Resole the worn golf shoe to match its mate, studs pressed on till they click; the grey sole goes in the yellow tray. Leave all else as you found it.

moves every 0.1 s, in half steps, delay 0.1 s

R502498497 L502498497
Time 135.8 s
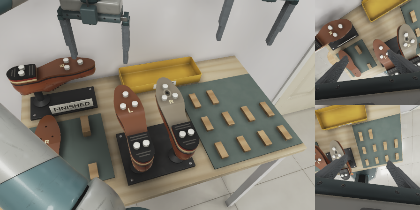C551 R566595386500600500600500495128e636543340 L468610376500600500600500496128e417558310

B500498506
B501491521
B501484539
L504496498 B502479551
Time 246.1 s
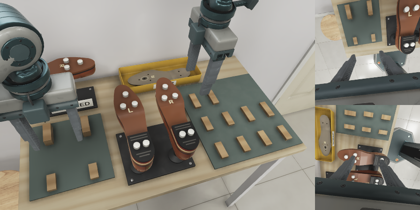C551 R534611360500600500531500405080e619538351 L454618316500600500595500531077e403583257

hold
R502498497
hold
hold
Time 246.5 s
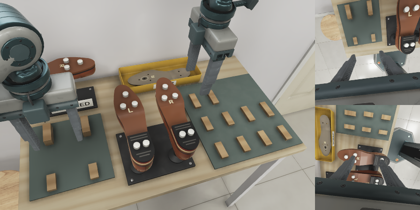C551 R534611360500600500531500405080e619538351 L454618316500600500595500531077e403583257

done
